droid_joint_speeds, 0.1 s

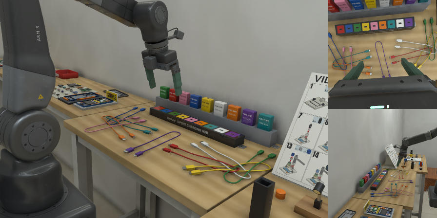R joints -6 9 100 -2 55 7, 471 -30 185, 28 0 -96, 0 -100 0, 110. Torso joints 369. Base. Camera -130 -672 385, 65 70 -29, 74 -67 4

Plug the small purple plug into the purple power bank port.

[0.00, 0.00, -0.01, 0.00, 0.01, 0.00, 0.00, -0.091, 0.000, 0.000, 0.00]
